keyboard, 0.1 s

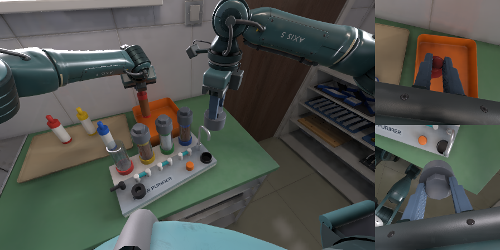R 76 261 341, 0 100 0, 46 0 89, 37. L -189 322 569, -24 74 63, 93 -1 36, 17. Base. Camera 1361, 0 68 73, 100 0 0

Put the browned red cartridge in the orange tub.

R> x10 L> x17
